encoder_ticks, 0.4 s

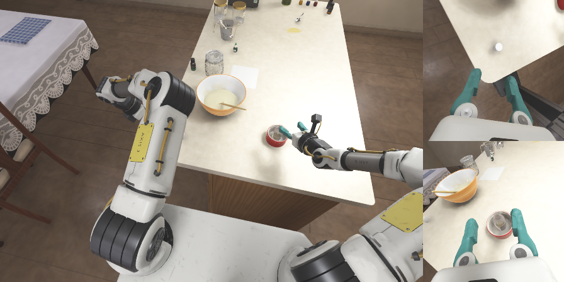R joints 54 65 43 115 133 31 -22, 552 -169 151, 81 43 -41, 47 -88 0, 58. L joints -8 67 -58 93 -96 -81 67, 479 342 155, 20 -42 -88, -61 -76 22, 42. Torso joints 839. Camera 12 14 818, 53 11 -84, 21 -98 0
2660,2785,2537,3359,3562,2397,1795,58,1953,2806,1383,3102,957,1125,2808,42,839

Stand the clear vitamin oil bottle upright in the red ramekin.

2700,2704,2556,3417,3565,2341,1828,58,1953,2807,1383,3102,957,1125,2809,42,839
